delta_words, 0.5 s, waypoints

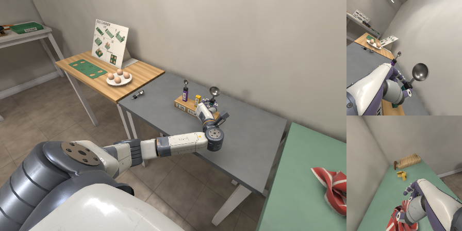R 552 354 56, 72 53 45, 53 -1 -85, 32, tips 15 14 124, 15 79 126, 7 44 74, -10 40 66, -21 40 60. L 186 471 564, 56 18 81, 79 19 -59, 7, tips 21 -31 124, 15 -61 125, 7 -45 63, -10 -43 56, -22 -42 51. Base. Head 40 45. Camera 586, 0 70 71, 100 0 0

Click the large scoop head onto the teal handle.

R down 1 away 3 tipaway 0 close 1t500499500i500500500m500500499r500500500l500500500 L down 3 away 2 tipaway 0 close 7t497473489i506527487m500500501r500500500l500500500 B500500500 E500500
